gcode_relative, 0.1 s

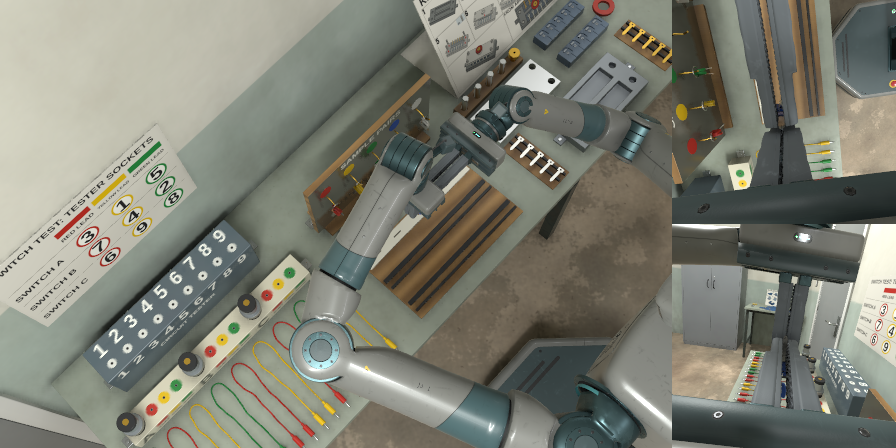R 568 51 353, 0 100 0, 100 0 0, 6. L 569 79 320, 0 -6 -100, -100 0 0, 1. Base. Camera 185 508 1813, 30 -19 -94, -71 -70 -8

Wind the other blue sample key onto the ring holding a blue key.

T1 G91 G1 X0.1 Y-0.2 Z0.6 A0.0 B0.0 C0.0 S0.0
T2 G91 G1 X-0.5 Y0.5 Z-2.0 A-5.8 B-0.1 C0.0 S0.0
